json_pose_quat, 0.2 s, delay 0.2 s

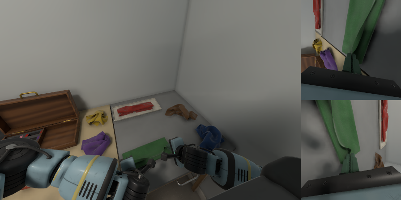R 431 -212 853, 69 7 -72, 71 6 70, 2. L 409 5 852, 70 8 -71, -70 -6 -71, 3. Base. Head -17 37. Camera 159 -26 1396, 76 -24 -60, -30 -96 0
{"right": {"position": [0.431, -0.212, 0.853], "rotation": [0.251, 0.623, 0.685, 0.282], "gripper": 0.002}, "left": {"position": [0.409, 0.005, 0.852], "rotation": [0.289, -0.685, 0.620, -0.251], "gripper": 0.003}, "base": [0.000, 0.000, 0.000], "head": [-0.300, 0.650]}

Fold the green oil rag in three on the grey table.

{"right": {"gripper": 0.003}}
